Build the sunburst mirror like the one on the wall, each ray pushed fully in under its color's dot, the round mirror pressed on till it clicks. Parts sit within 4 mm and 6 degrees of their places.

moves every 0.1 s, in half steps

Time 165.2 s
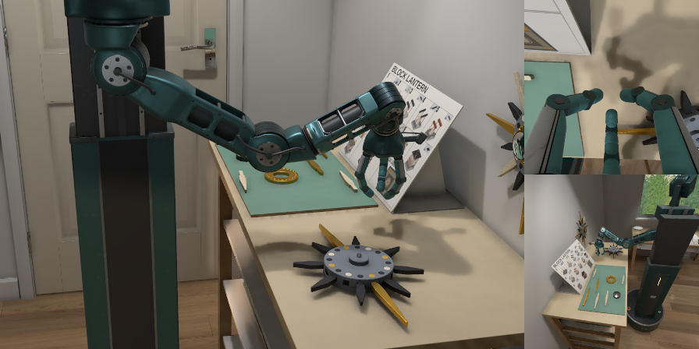C523 R568663625500600500475500403028t500477652i519511652m481511652e503630603

B501500523
R499500506 B500500533
B500500542
B499500551
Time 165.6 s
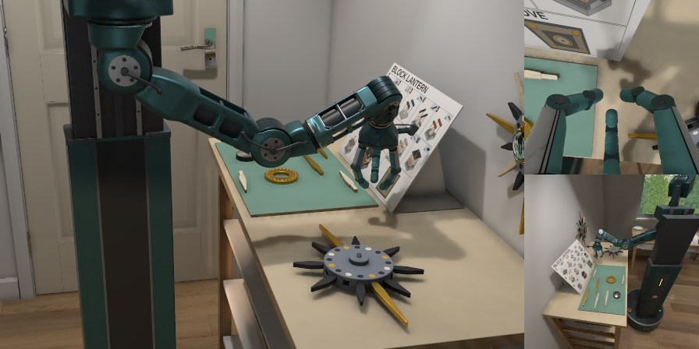C523 R566663640500600500486500401028t500477652i519511652m481511652e504630610

R500500500 B500500559
B500500565
B500500570
B500500575
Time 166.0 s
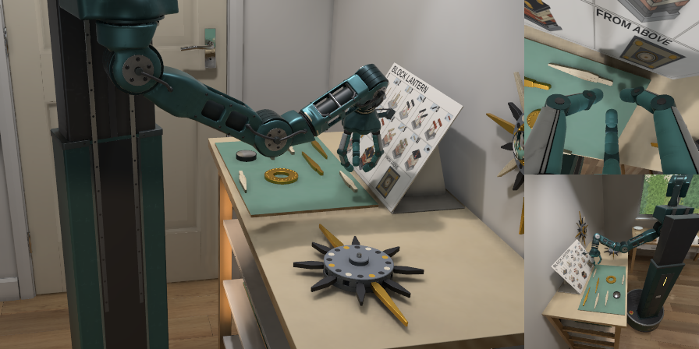C523 R559663668500600500506500400028t500477652i519511652m481511652e504630625

B500500579
B500500580
B500500581
B500500581
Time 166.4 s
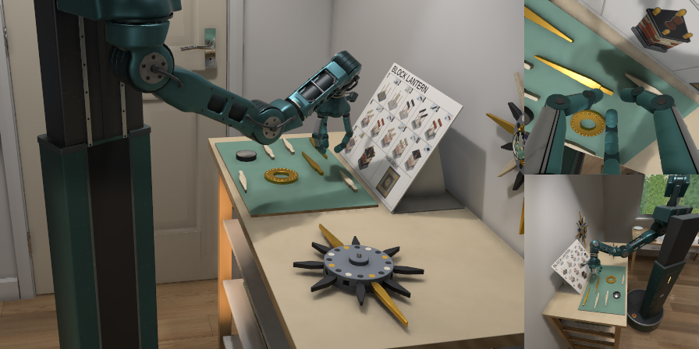C523 R543663699500600500530500404028t500477652i519511652m481511652e499630644

R498500501 B500500578
B500500576
B500500571
B500500565
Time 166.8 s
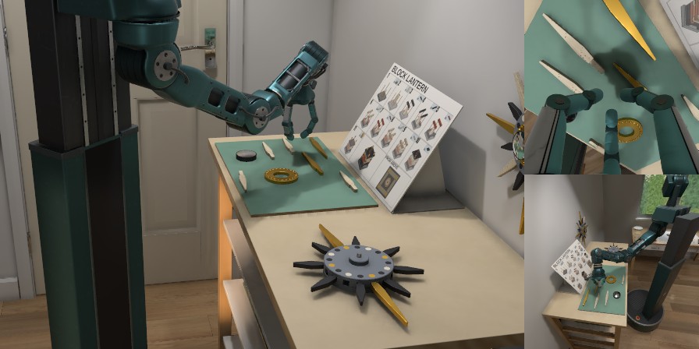C523 R522663723500600500550500413028t500477652i519511652m481511652e491630660

B500500558
R502498499 B500500550
B500500542
R502500499 B500500533
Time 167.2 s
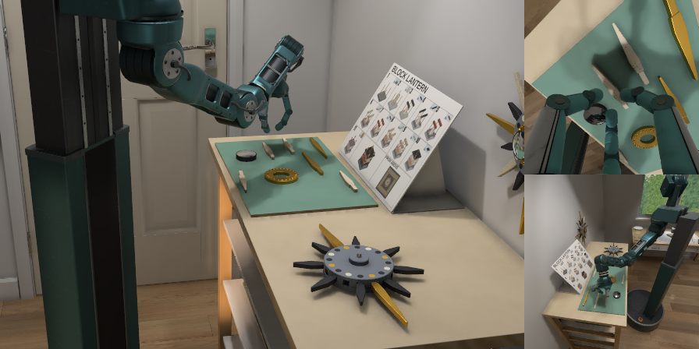C523 R505663736500600500562500422028t500477652i519511652m481511652e484630670

B500500524
R502500496 B500500513
hold
hold
